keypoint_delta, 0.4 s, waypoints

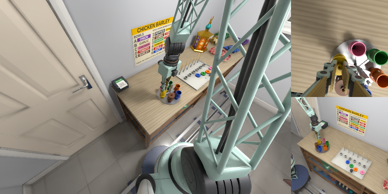R 151 595 513, 0 100 0, 78 0 62, 15. Base. Camera 735, 0 81 58, 100 0 0

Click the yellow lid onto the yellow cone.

R500516500506500504494500496 B500500500
